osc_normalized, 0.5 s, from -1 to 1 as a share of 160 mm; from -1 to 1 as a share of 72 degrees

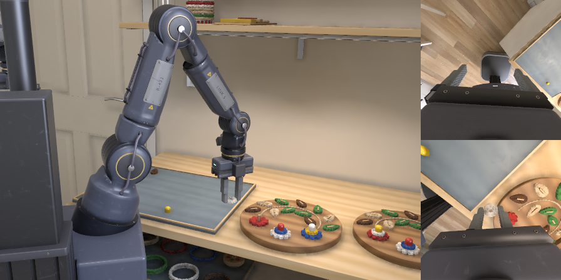R 123 -495 86, 0 1 -100, 25 -97 0, 33. L 431 112 291, 0 0 -100, 0 -100 0, 110. Base. Camera -940 -178 582, 93 -22 -28, -23 -97 2

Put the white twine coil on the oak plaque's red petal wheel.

[-0.282, -0.398, -0.081, 0.000, 0.000, 0.000, 0.55, -0.001, -0.003, 0.001, 0.000, 0.000, 0.000, -1.00, 0.000, 0.000, 0.000]
